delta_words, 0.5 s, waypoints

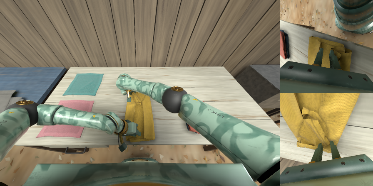R -54 557 438, 15 92 37, -93 26 -27, 25. L -18 561 141, 51 86 0, -86 51 0, 21. Base. Head 0 52. Camera 1381, 0 79 61, 100 0 0

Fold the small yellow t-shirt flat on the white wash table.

R right 35 up 59 near 8 tipnear 4 cw 4 tipleft 8 L left 68 up 56 away 30 tipaway 1 tipleft 15 B500500500
